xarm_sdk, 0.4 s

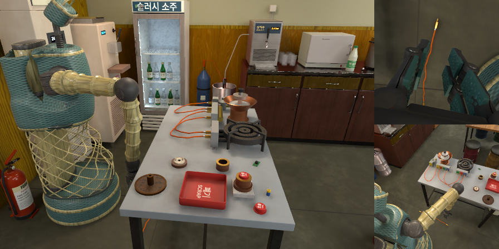R 489 -391 385, -1 0 -100, -95 32 1, 31. Camera 749 -1650 1448, 5 90 -43, 100 -5 0
arm.set_servo_cartesian([488.8, -390.6, 385.2, 179.3, -0.5, -108.8])
arm.set_gripper_position(238)

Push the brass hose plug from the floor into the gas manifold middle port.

arm.set_servo_cartesian([489.0, -395.9, 345.9, 179.6, -0.3, -108.7])
arm.set_gripper_position(242)
